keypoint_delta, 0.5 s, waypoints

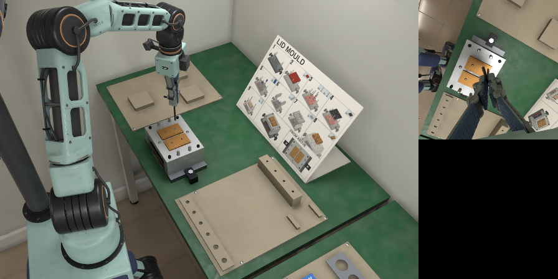R -99 861 975, 0 100 -1, 31 1 95, 4. Base. Camera 1059, 1 73 68, 100 -1 0

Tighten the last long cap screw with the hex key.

R496500466521500507478500489 B500500500
